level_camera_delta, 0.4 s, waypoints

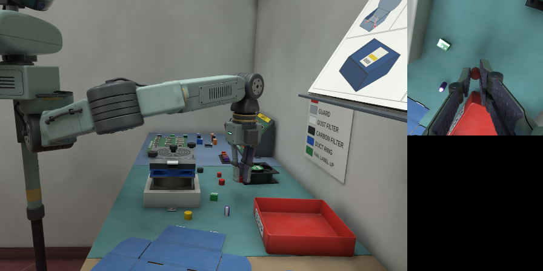R 112 285 838, -1 100 0, 89 1 45, 14. Base. Camera 366, 1 21 98, 100 -3 0

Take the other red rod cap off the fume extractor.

R512557504500506499494 B500500500
